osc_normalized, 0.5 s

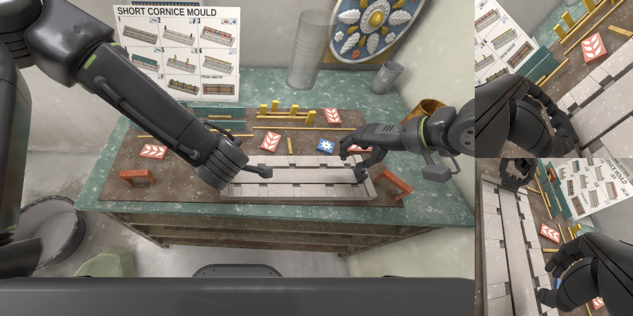R 368 -261 881, 0 0 -100, 71 71 0, 22, tips 13 22 104, 19 56 105, 5 57 105, -9 34 55, -18 33 50. L 387 13 821, 1 0 -100, -100 1 -1, 25, tips 13 -14 104, 13 -65 105, 5 -38 52, -8 -35 47, -18 -35 43. Base. Head 0 56. Camera 123 -2 1252, 56 0 -83, 0 -100 0

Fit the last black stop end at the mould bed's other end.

[0.000, 0.000, 0.000, 0.000, 0.000, 0.000, 0.45, 0.000, 0.000, 0.000, 0.000, 0.000, 0.000, 0.000, 0.000, 0.000, 0.000, 0.000, 0.000, 0.000, 0.000, 0.000, 0.005, 0.008, -0.092, -0.028, 0.017, 0.015, 0.76, 0.000, 0.000, 0.000, 0.000, 0.000, 0.000, 0.000, 0.000, 0.000, 0.000, 0.000, 0.000, 0.000, 0.000, 0.000, 0.000, 0.000, 0.000, 0.000, 0.000]
